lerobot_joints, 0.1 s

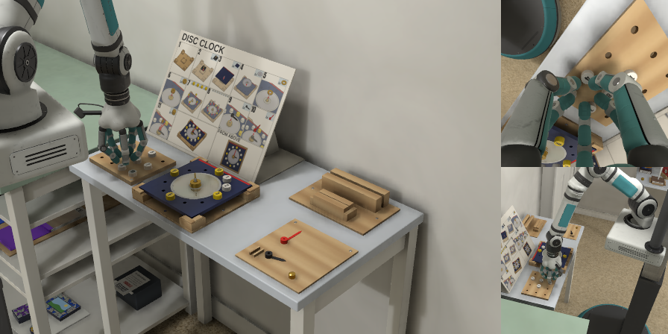R joints -39 48 116 -1 16 43, 401 279 54, 1 0 -100, 100 -5 1, 27, tips 0 -21 147, 20 -6 147, 13 18 147, -12 17 146, -21 -7 147. Torso joints 787. Base. Camera -260 -1207 923, 50 71 -49, 81 -58 -1
{"j1.pos": -39.3, "j2.pos": 47.6, "j3.pos": 116.1, "j4.pos": -1.0, "j5.pos": 15.9, "j6.pos": 42.8, "grip.pos": 17, "thumb_x.pos": 0.0, "thumb_y.pos": -21.5, "thumb_z.pos": 146.7, "index_x.pos": 20.4, "index_y.pos": -6.1, "index_z.pos": 146.9, "middle_x.pos": 13.0, "middle_y.pos": 17.7, "middle_z.pos": 146.9, "ring_x.pos": -12.4, "ring_y.pos": 17.5, "ring_z.pos": 146.3, "little_x.pos": -20.9, "little_y.pos": -6.8, "little_z.pos": 146.5, "t1.pos": 787.2, "forward.pos": 0.0, "left.pos": 0.0, "turn_left.pos": 0.0}

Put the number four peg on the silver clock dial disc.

{"j1.pos": -40.5, "j2.pos": 51.1, "j3.pos": 114.1, "j4.pos": 0.4, "j5.pos": 14.2, "j6.pos": 42.7, "grip.pos": 17, "thumb_x.pos": 0.0, "thumb_y.pos": -21.4, "thumb_z.pos": 146.8, "index_x.pos": 19.8, "index_y.pos": -6.3, "index_z.pos": 146.9, "middle_x.pos": 13.0, "middle_y.pos": 17.6, "middle_z.pos": 146.9, "ring_x.pos": -12.4, "ring_y.pos": 17.6, "ring_z.pos": 146.3, "little_x.pos": -20.0, "little_y.pos": -6.7, "little_z.pos": 146.9, "t1.pos": 787.3, "forward.pos": 0.0, "left.pos": -0.1, "turn_left.pos": 0.0}
